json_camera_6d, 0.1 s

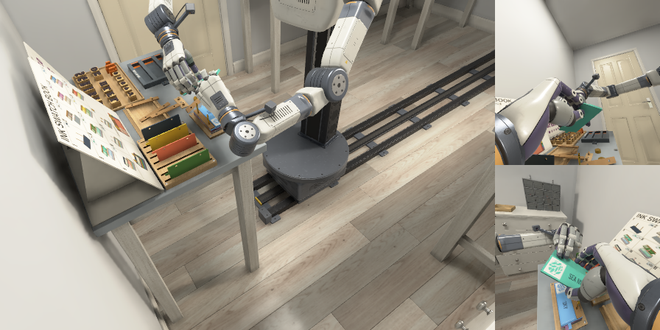R -144 -242 959, 57 73 38, -8 51 -86, 55, tips 15 10 124, 21 80 125, 4 80 125, -13 80 122, -28 77 109. L -102 -242 923, -29 -52 81, 48 65 59, 0, tips 15 -39 124, 23 -53 126, 7 -54 126, -10 -42 56, -22 -42 51. Base. Camera 1467, -6 -69 -72
{"right": {"position": [-0.144, -0.242, 0.959], "rotation": [0.819, -0.459, -0.344, -0.075, 0.509, -0.857], "gripper": 0.055, "thumb": [0.015, 0.010, 0.124], "index": [0.021, 0.080, 0.125], "middle": [0.004, 0.080, 0.125], "ring": [-0.013, 0.080, 0.122], "little": [-0.028, 0.077, 0.109]}, "left": {"position": [-0.102, -0.242, 0.923], "rotation": [0.829, -0.556, -0.058, 0.478, 0.651, 0.590], "gripper": 0.000, "thumb": [0.015, -0.039, 0.124], "index": [0.023, -0.053, 0.126], "middle": [0.007, -0.054, 0.126], "ring": [-0.010, -0.042, 0.056], "little": [-0.022, -0.042, 0.051]}, "base": [0.000, 0.000, 0.000]}

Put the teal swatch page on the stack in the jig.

{"right": {"position": [-0.144, -0.242, 0.959], "rotation": [0.819, -0.459, -0.344, -0.075, 0.509, -0.857], "gripper": 0.040, "thumb": [0.015, 0.016, 0.124], "index": [0.021, 0.078, 0.125], "middle": [0.004, 0.078, 0.125], "ring": [-0.013, 0.078, 0.122], "little": [-0.028, 0.078, 0.109]}, "left": {"position": [-0.102, -0.242, 0.922], "rotation": [0.829, -0.556, -0.059, 0.478, 0.650, 0.590], "gripper": 0.008, "thumb": [0.015, -0.033, 0.124], "index": [0.024, -0.060, 0.126], "middle": [0.007, -0.059, 0.126], "ring": [-0.010, -0.041, 0.057], "little": [-0.021, -0.041, 0.052]}, "base": [0.000, 0.000, 0.000]}
